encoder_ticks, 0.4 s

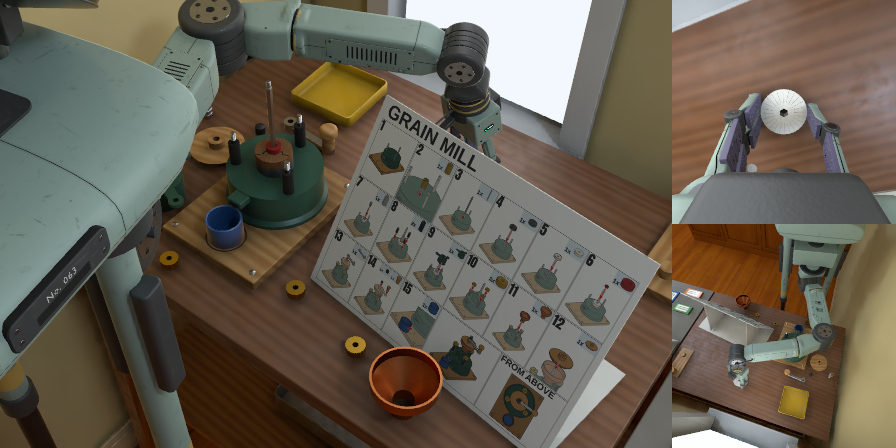R joints -15 96 91 92 95 78 133, 751 -317 25, 22 -13 -97, -51 -86 0, 57. Torso joints 611. Base. Camera -304 -573 1004, 61 30 -73, 44 -90 -1
1880,3143,3087,3094,3127,2939,3556,57,611,0,0,2048

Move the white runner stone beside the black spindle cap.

1856,3186,3047,3095,3084,2979,3548,48,611,0,0,2048
